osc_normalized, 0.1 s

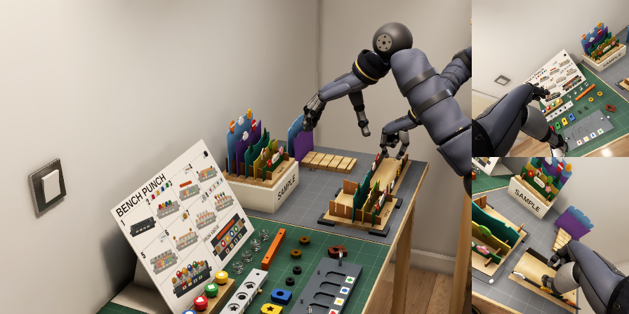R 406 -121 112, 2 0 -100, 100 0 2, 9, tips 15 30 124, 15 64 126, 7 43 74, -10 40 66, -21 40 59. L 404 459 432, 0 0 -100, -100 0 0, 96, tips 15 12 123, 21 -106 124, 4 -106 125, -13 -107 122, -28 -104 102. Base. Camera 50 1599 929, 42 -80 -43, -89 -45 -4

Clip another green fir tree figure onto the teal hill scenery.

[-0.025, -0.136, -0.035, 0.000, 0.000, 0.000, 0.81, 0.000, 0.000, 0.000, 0.000, 0.000, 0.000, 0.000, 0.000, 0.000, 0.000, 0.000, 0.000, 0.000, 0.000, 0.000, 0.000, 0.000, 0.000, 0.000, 0.000, 0.000, -1.00, 0.000, 0.000, 0.000, 0.000, 0.000, 0.000, 0.000, 0.000, 0.000, 0.000, 0.000, 0.000, 0.000, 0.000, 0.000, 0.000, 0.000, 0.000]
